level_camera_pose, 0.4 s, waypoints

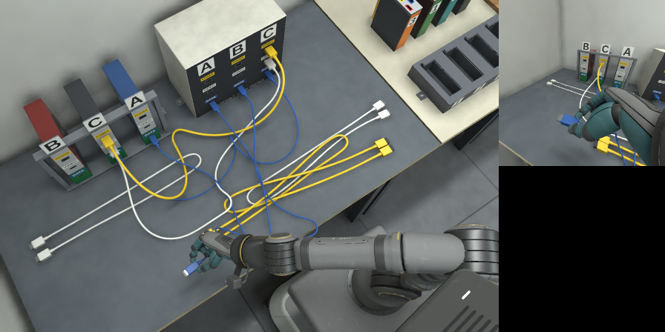R -111 975 186, -52 77 -37, -58 0 81, 5, tips 14 26 105, 15 49 105, 6 38 52. Base. Camera 1127, 0 92 38, 100 0 0
R472744296448577463442500581005t500500500i500500500m500500500 B500500500

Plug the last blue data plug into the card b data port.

R472744297448577463442500581000t502515495i501486495m500500501 B500503500
